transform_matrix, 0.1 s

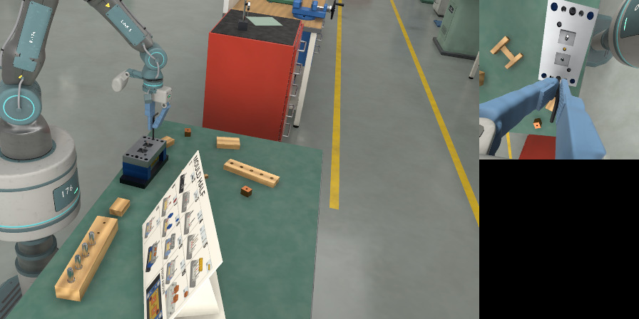R 370 219 147, 1 -3 -100, -99 13 -2, 4. Base. Camera 906 -1093 924, -14 83 -53, 97 23 11
matrix: -0.131 -0.991 0.012 0.370 -0.991 0.130 -0.034 0.219 0.032 -0.016 -0.999 0.147; gripper: 0.004
base: 0.000 0.000 0.000

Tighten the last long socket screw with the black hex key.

matrix: -0.146 -0.989 0.009 0.370 -0.989 0.146 -0.035 0.219 0.033 -0.014 -0.999 0.146; gripper: 0.000
